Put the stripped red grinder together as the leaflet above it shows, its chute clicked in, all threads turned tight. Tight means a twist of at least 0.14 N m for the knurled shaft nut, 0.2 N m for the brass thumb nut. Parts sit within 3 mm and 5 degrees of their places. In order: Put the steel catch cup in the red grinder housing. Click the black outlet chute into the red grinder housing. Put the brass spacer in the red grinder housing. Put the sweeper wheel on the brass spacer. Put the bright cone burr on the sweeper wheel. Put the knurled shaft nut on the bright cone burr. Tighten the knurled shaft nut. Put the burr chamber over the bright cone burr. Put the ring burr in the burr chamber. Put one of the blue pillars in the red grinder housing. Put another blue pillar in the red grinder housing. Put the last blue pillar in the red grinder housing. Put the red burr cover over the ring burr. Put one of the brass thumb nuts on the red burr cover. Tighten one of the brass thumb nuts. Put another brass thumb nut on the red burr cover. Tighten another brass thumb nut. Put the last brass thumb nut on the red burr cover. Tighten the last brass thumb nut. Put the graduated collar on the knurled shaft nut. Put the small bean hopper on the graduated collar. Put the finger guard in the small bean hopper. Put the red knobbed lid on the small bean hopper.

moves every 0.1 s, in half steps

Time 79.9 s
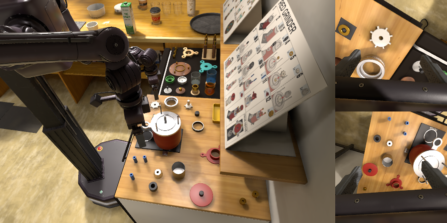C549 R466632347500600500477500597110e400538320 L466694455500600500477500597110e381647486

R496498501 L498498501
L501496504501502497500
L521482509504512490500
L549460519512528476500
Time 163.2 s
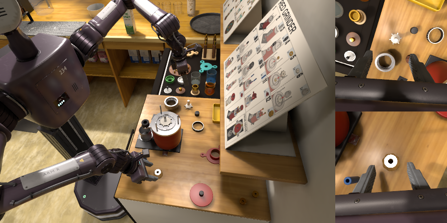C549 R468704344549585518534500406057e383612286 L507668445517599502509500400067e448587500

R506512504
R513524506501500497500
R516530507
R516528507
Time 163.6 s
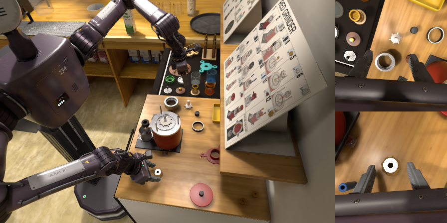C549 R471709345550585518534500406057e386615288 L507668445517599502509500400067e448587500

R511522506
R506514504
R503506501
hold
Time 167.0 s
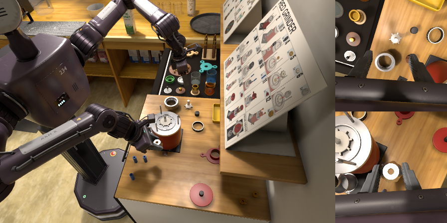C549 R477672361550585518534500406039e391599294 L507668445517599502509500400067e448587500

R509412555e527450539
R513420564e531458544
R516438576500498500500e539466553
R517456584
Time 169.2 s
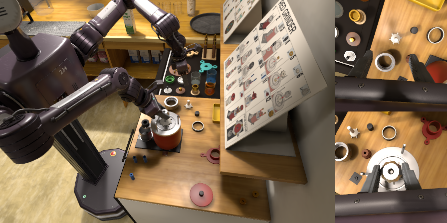C549 R484666391550585519535500406039e409592316 L507668445517599502509500400067e448587500

R496504500
R497502499
R497504499
R497506499
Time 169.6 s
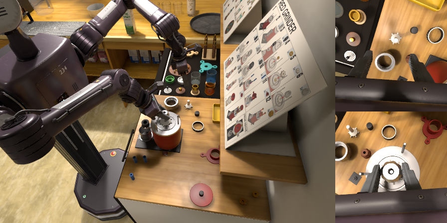C549 R484668391550585519535500406039e409593316 L507668445517599502509500400067e448587500

R496508500
R496508500
R496508500
R496508500
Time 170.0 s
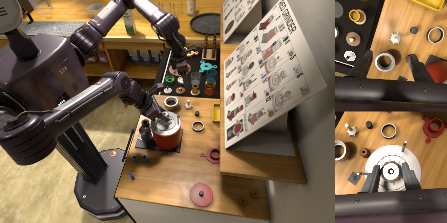C549 R484670391550584519535500406039e410594316 L507668445517599502509500400067e448587500

R497508497
R497510499
R497510499
R496508500
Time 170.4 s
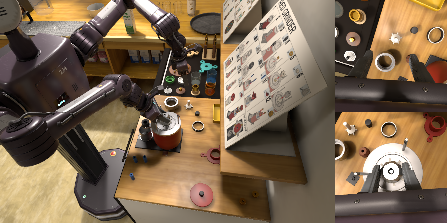C549 R484673391550584519535500406039e410595316 L507668445517599502509500400067e448587500

R495508498
R495508498
R497508499
R497506499
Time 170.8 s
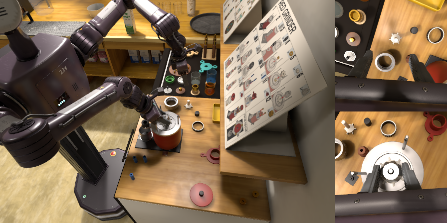C549 R484675390550585519535500406039e411596316 L507668445517599502509500400067e448587500

R497504499
R497502499
R496502500
hold
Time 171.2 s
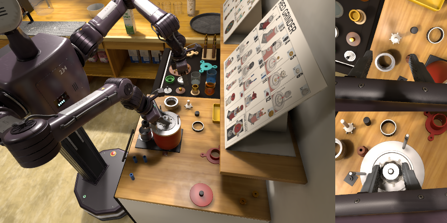C549 R484676391550584519535500406039e411597316 L507668445517599502509500400067e448587500

hold
R497498499
hold
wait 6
R497498499500500500510
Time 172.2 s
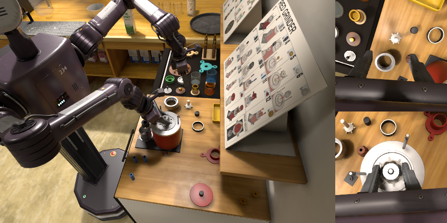C549 R484676391550585519535500406039e411597316 L507668445517599502509500400067e448587500

R497498499500500500508
hold
hold
hold
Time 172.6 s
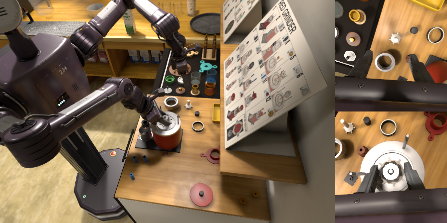C549 R484676391550585519535500406047e411597316 L507668445517599502509500400067e448587500

hold
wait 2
R496484500 L503510490499504498476
R496466500 L509526479499508498500e521514483
R497448497 L517546467501512497500e534524473
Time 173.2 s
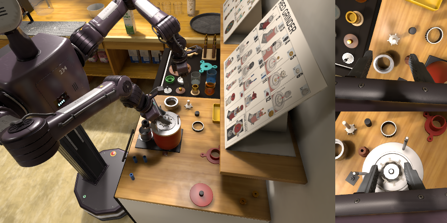C549 R484672391550584519535500406047e410595316 L509671443518598501506500400067e450588499

R496440489 L525564455500518496500e542534466
R491450461499506503500 L529574449500522496500e544542460
R482472428497510508500 L530574447499522496500e543552461
R477488410497512510500 L527570450499518496500e538552461
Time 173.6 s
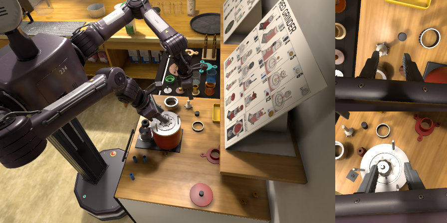C549 R482663382548586516531500405047e405590312 L515687433519598498491500400043e459597491

R476496402497512510500 L521564461499514496500
R473502401497512510500 L514556475499510496500
R473504401497512510500 L508546488499506498500
R472508404497512510500 L503534497
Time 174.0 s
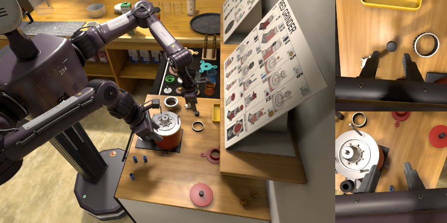C549 R477663361543590510523501403047e395591301 L519700427520598497483500401043e464603485

R473510405497510508500e457504463 L502522499
R474512414499508507500 L499510498499500498500
R476514424498506505500
R479514437498506505500
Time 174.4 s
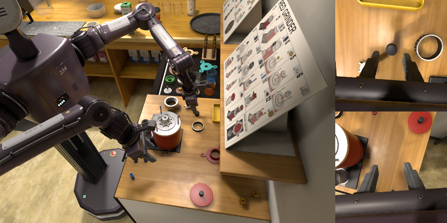C549 R472666342539592507516500401047e386592293 L520703427521598496483500401043e464605484

R484512450
R488508464499504503500
R491504478
R496500489
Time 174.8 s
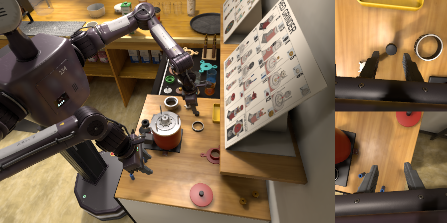C549 R470668333537593505514500401047e382594290 L520703427521598496483500401043e464605484

R497500497
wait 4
L497498499
L497498497
hold
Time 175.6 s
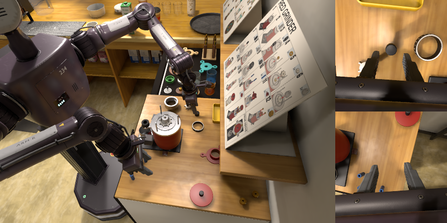C549 R469668333537593505514500401047e381594290 L520703427521598496483500401043e464605484

R497498499
hold
hold
L502512499
L504528500
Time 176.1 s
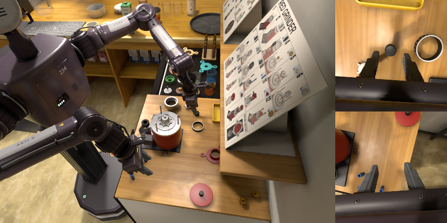C549 R469668333537593505514500401047e381594290 L520705426521598496483500401043e465605483

L506534500
L506532500
L504524500
L500516500
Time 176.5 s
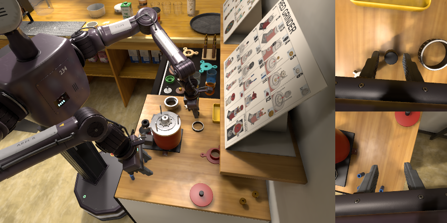C549 R470668333537593505514500401047e381594290 L522712426521598496483500401043e466608481

L500506500
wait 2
L496498500500500500460
L497498499500500500460
L498498501500500500460
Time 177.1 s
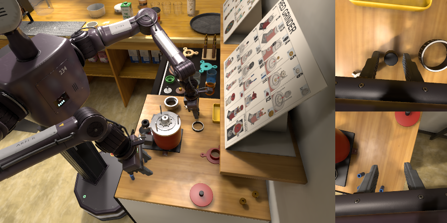C549 R470668333537593505514500401047e381594290 L522713426521598496483500401036e466609481

L498498501502500499464
hold
L497498499500500500500
hold
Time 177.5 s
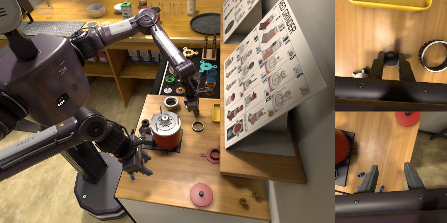C549 R470668333537593505514500401047e381594290 L522713426521598497483500401024e466609480

hold
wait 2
L496482501
L496464500
L485444489
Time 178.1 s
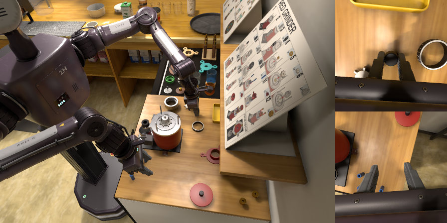C549 R470668333537593505514500401047e381594290 L522709426521598497483500401024e466608481

L471432475
L457426463
L450426456
L446428451
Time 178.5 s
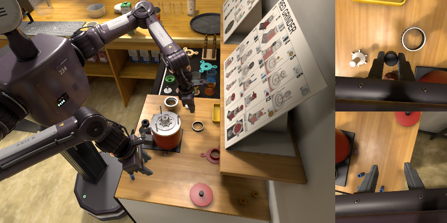C549 R469668333537593505514500401047e381594290 L514694419521598496483500401024e464601482

L446430451
L446430451
L446428451e495454467
L446428451e489440463
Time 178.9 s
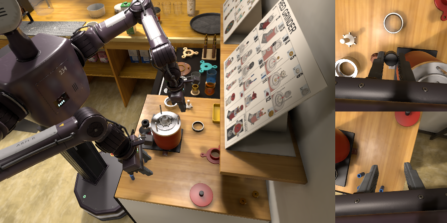C549 R470668333537593505514500401047e381594290 L502679408521598497483500401024e463593478

L446428451e484434459
L444430452e483440457
L444434452e478440457
L446446453e476446456
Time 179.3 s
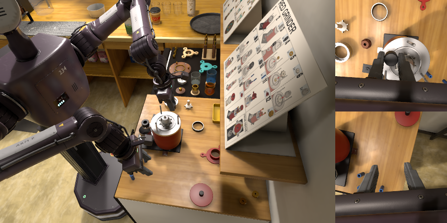C549 R469668333537593505514500401047e382594290 L490663397521598497483500401024e459579470

L450462457e476454458
L466494470e489478468
L481524484e505502476
L491534495
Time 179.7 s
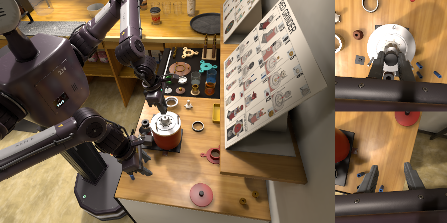C549 R469668333537593505514500401047e382594290 L483662390521598497483501401024e456574463

L498524501
hold
L496502501
L496498501
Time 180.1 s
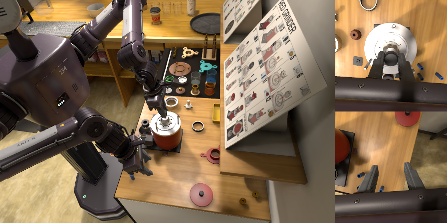C549 R470668333537593505514500401047e382594290 L483665390521598497483500401024e457575463

hold
hold
hold
L499500503
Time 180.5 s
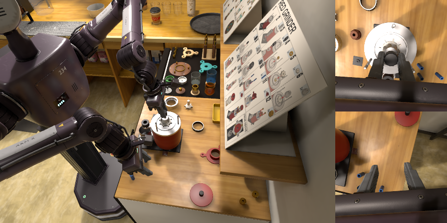C549 R469668333537593505514500401047e381594290 L483665390521598497483500401024e457575463

L500500504
hold
hold
L498498501
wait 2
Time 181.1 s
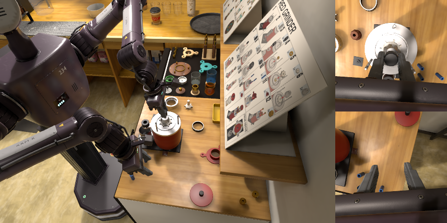C549 R469668333537593505514500401047e382594290 L483665390521598497483500401024e457575463

L497498499
hold
L498500501
L498504501
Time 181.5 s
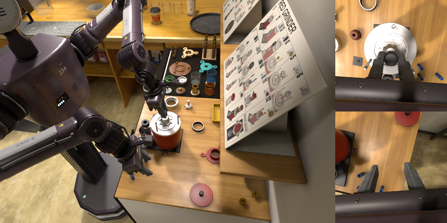C549 R469668333537593505514500401047e382594290 L483665390521598497483500401024e457575463

L499508503
L499508503
L496506501
L496504501
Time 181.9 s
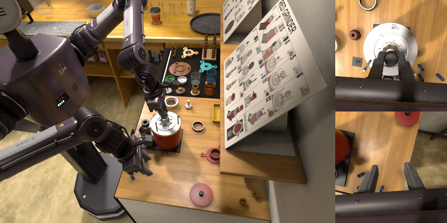C549 R469668333537593505514500401047e382594290 L483667390521598497483500401024e458576462

L498504501
L499504503
L498504501
L498504501
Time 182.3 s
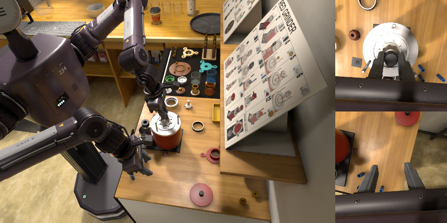C549 R469668333537593505514500401047e382594290 L483668390521598497483500401024e458577462

L498504501
hold
hold
L498500501498500501510
hold
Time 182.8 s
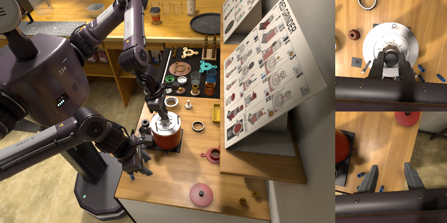C549 R469668333537593505514500401047e382594290 L483669390520598497483500401024e458577462

hold
hold
hold
hold
hold
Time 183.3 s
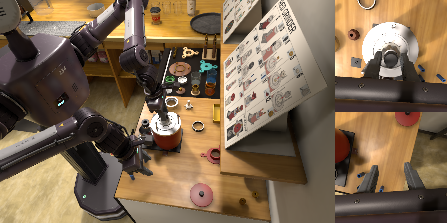C549 R469668333537593505514500401047e382594290 L483669390520598496483500401034e459577462

hold
hold
hold
L496498501
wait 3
L499498503501500504500
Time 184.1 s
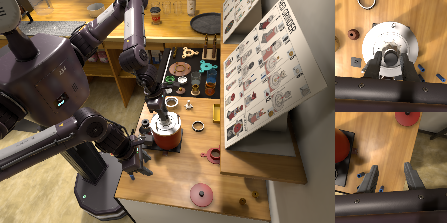C549 R469668333537593505514500401047e382594290 L483669390520598496483500401034e458577463

L499498503504500509500
L497498503503500514500
L496500501503500518500
L496500501503500518500
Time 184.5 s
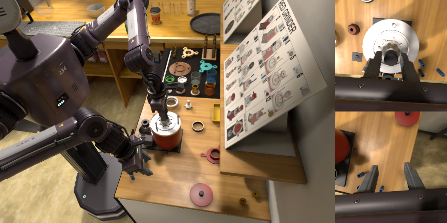C549 R469668333537593505514500401047e382594290 L483669390509600499483500401034e459578461

L496500501502500516500
L496500501503500512500
L497500503501500508500
hold
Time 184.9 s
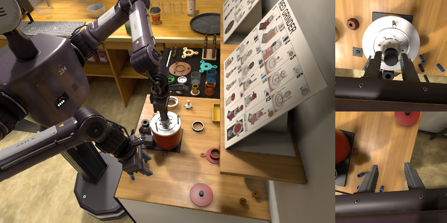C549 R469668333537593505514500401047e382594290 L482669390500600500483500401034e460579459

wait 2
L498500501
hold
L500500500
L499500503500500500466
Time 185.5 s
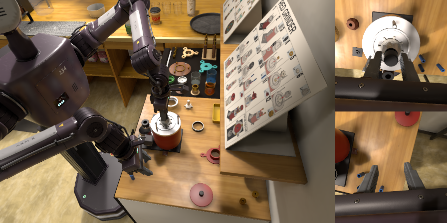C549 R469668333537593505514500401047e381594290 L483669390500600500483500401034e460579459

hold
hold
hold
hold
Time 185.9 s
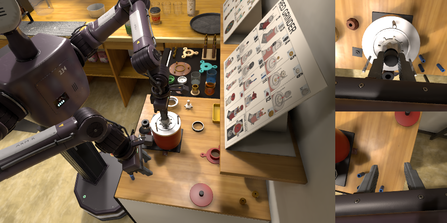C549 R469668333537593505514500401047e381594290 L482669390500600500483500401024e460579459

hold
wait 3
L499498503500544500500e493488488
L499498503500586500500
L499498503500602500500
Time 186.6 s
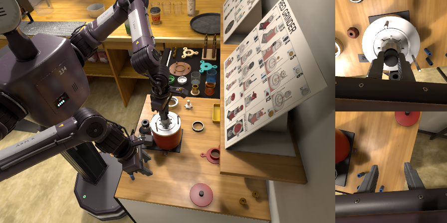C549 R469668333537593505514500401047e381594290 L482669390500600500453500412024e459577459

L499498503500604500500
L499498503500602500500e496494489
L499498503500602500500
L499498503500602500500e503504492
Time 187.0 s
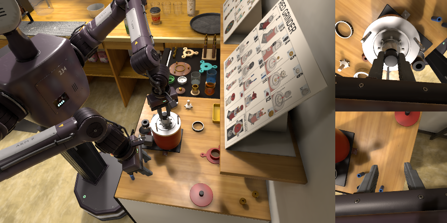C549 R469668333537593505514500401047e381594290 L482669390500600500404500470024e457574458

L499498503500602500500
L499498503500604500500e504506494
L499498503500604500500
L499498503500602500500e504506494
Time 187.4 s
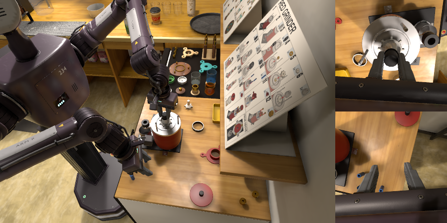C549 R469668333537593505514500401047e381594290 L483669390500600500411500546024e457575458

L499498503500604500510
L499498503500604500508
L499498503500596500500
L499498503500560500500
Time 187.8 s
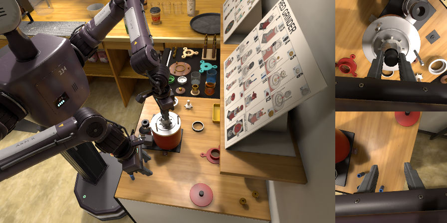C549 R469668333537593505514500401047e381594290 L483669390500600500468500595033e456573457

hold
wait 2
L496500501
hold
hold
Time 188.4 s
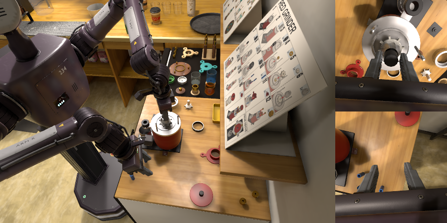C549 R469668333537593505514500401047e382594290 L483669390500600500476500597032e455572457

hold
L499498503500456500500
L499498503500410500500
L498500501500392500500
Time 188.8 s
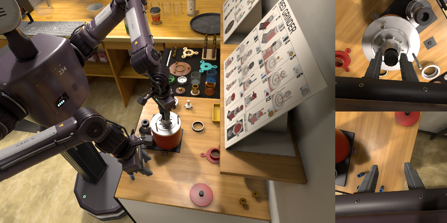C549 R469668333537593505514500401047e381594290 L483669390500600500438500578032e457574458

L498500501500390500500
L498498501500392500500
L499498503502392499500e512518497
L497500503502392499500
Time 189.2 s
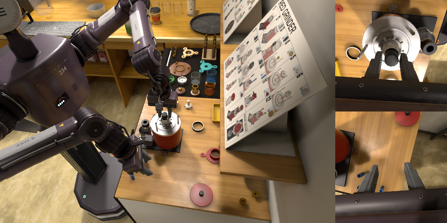C549 R469668333537593505514500401047e381594290 L483669390500600501400500507032e460579459

L496500501499392498500e508516499
L498498501499392498500e501504497
L498498501500392500500
L498498501500390500500e501498493
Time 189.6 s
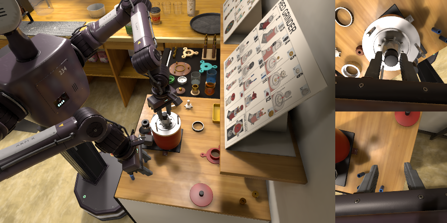C549 R469668333537593505514500401047e381594290 L482669390500600500427500432032e461581459

L499500503500390500500
L496498501499392498500e500500494
L496500501500392500500e498498494
L498498501500392500500
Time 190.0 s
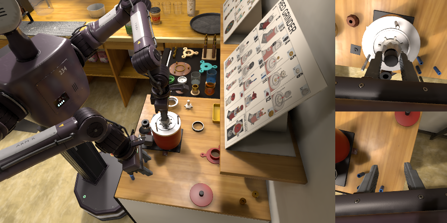C549 R469668333537593505514500401047e381594290 L483669390500600500501500400032e461581460

L499498503500392500500e501502493
L499500503500392500500e499496492
L498498501502392499500e497494493
L496498501500392500500
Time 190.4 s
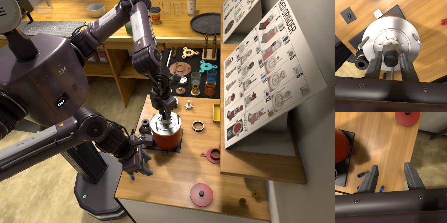C549 R469668333537593505514500401047e381594290 L483669390500600500574500432032e461580459

L496498501499392498500e500500496
L499500503500390500500
L499498503500392500500e501500491
L499500503500392500500e499498492
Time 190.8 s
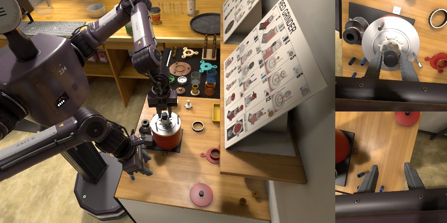C549 R469668333537593505514500401047e381594290 L483669390500600500600500508032e461581460

L498498501500392500500e501502493
L496498501500390500500e501502493
L496498501500390500468
L496500501500392500500e507514497
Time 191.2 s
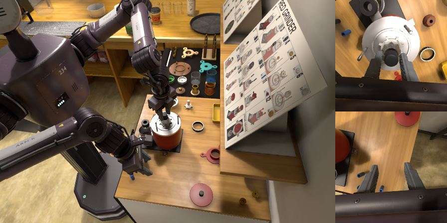C549 R469668333537593505514500401047e381594290 L482669390500600500561500579032e461581460

L499500503500408500500e502504495
L499498503500484500500e492484490
L499498503499564498500
L499498503500602500500
